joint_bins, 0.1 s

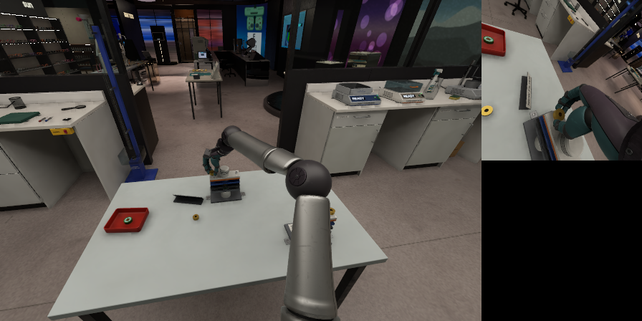R joints 22 52 49 56 -23 50 -24, 738 72 156, 0 0 -100, 82 57 0, 17, tips 15 31 124, 24 63 125, 7 63 125, -10 43 56, -22 42 51. Torso joints 586. Base. Camera 30 130 672, 81 -22 -55, -26 -97 0

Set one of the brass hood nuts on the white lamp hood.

113 117 103 137 120 118 175 5 128 126 129 128 128 128 128 128 128 128 128 128 128 128 128 128 128 128 128
